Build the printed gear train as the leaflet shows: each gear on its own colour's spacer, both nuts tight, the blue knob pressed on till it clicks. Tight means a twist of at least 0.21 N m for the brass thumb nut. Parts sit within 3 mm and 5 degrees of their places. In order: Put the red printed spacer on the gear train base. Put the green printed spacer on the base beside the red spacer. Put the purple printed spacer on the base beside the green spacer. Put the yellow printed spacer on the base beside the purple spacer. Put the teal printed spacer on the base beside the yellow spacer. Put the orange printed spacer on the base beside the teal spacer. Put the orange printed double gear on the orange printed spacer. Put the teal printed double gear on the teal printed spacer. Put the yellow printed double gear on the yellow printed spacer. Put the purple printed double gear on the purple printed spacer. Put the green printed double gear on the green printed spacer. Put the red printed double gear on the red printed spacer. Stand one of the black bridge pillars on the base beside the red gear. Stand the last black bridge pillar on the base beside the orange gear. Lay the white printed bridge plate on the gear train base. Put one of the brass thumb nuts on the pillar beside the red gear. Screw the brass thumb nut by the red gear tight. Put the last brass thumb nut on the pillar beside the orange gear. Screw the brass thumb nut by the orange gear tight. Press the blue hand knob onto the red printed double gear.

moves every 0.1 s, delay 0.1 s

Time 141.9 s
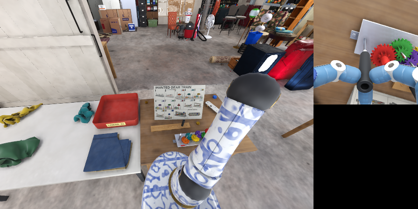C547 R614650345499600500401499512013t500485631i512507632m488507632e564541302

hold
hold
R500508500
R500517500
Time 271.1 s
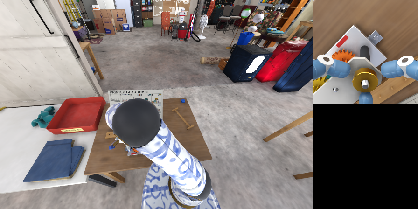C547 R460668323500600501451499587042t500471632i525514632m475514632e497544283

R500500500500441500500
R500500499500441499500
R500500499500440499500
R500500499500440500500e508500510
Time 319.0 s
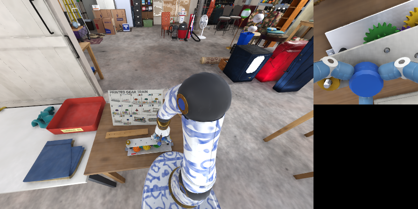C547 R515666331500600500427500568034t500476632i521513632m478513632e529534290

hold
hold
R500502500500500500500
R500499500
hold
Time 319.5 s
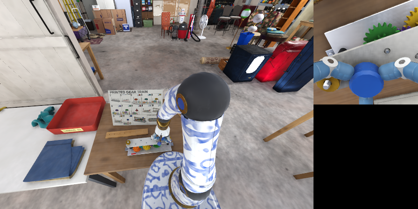C547 R515666331499600500427500568034t500476631i521513632m478513632e528534291

hold
R500499500t500511494i484492491m517491490
R500498500t500505498i492496497m508496497
Rt500499500i499500500m501500500
R500498500i501501500m499500500
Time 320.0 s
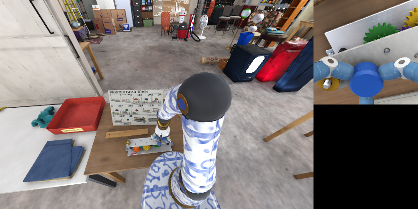C547 R515666331499600500427500568034t500476632i521513632m478513632e529534290

R500495500t500498499i501501499m499501499
R500492500t500498499i501501499m499501499
R500487500t500496500i503502500m497502500
R500483499t500492504i508504505m492504506
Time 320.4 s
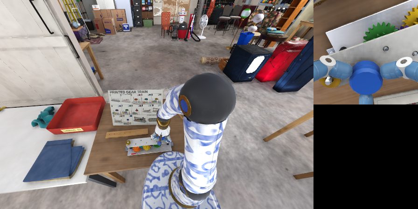C547 R515664331499600500427500568039t500473631i523515632m476514632e530533288

R500479499t500489510i510505510m489506512
R500475500t500483514i512506512m486508513
R500470501i511506509
R500466500
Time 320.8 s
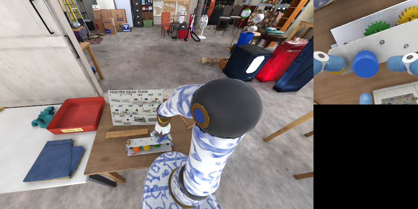C547 R515655331499600500427499568065t500460642i534520642m464521644e534531280

R500462500t500497501
R500460500
R500466500i501500500
R500475500
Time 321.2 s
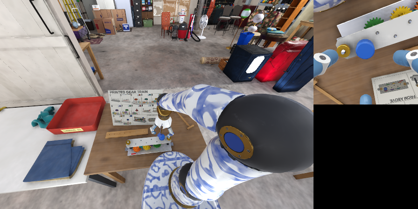C547 R515639331499600500427499568080t500452647i541524646m459524647e541530269

R500487500
hold
hold
hold
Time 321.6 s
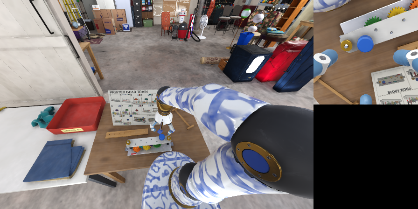C547 R515633331499600500427499568080t500451647i542524646m459524647e544530265

hold
hold
hold
hold
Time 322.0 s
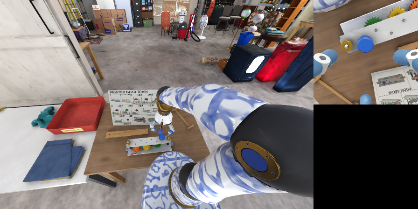C547 R515633331500600500427500568080t500451647i542524646m459524647e544530266

hold
hold
hold
hold
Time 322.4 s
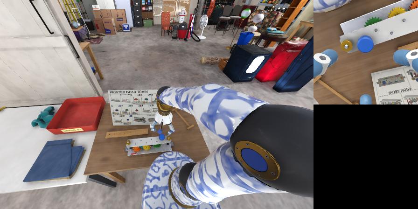C547 R515633331500600500427500568080t500451647i542524646m459524647e544530266

done
